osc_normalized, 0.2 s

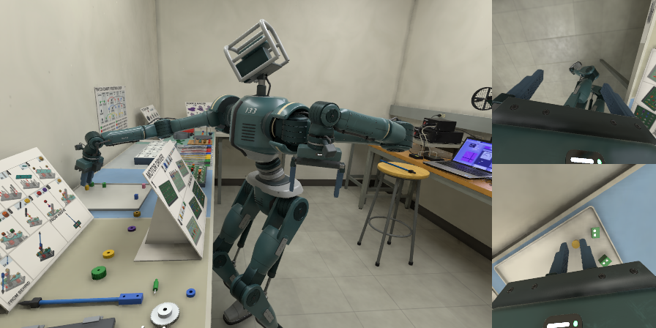R 644 -439 43, 22 -25 -94, -74 -67 0, 23. L 161 426 224, 0 -1 -100, 66 -75 1, 110. Base. Camera 727 875 500, -56 -77 -29, -81 58 5

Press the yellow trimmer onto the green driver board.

[-0.002, -0.008, -0.012, 0.000, 0.000, 0.000, 0.59, 0.000, 0.000, 0.000, 0.000, 0.000, 0.000, -1.00, 0.000, 0.000, 0.000]
